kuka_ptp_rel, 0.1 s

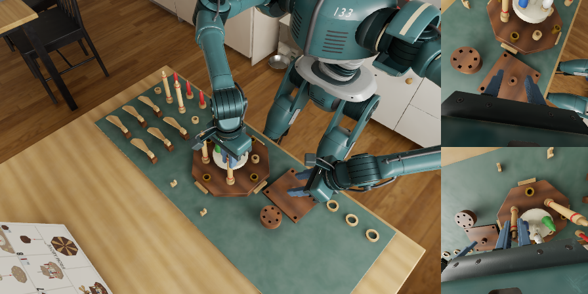R joints 101 -5 -107 55 -71 82 -123, 531 59 131, 0 0 -100, 0 -100 0, 14. L joints 90 71 -107 113 111 -44 -45, 429 210 69, 16 -60 -78, -96 -29 2, 46. Torso joints 398. Base. Camera 864 421 833, -39 -46 -79, -72 69 -5

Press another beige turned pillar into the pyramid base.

R: GRIP(0.0)
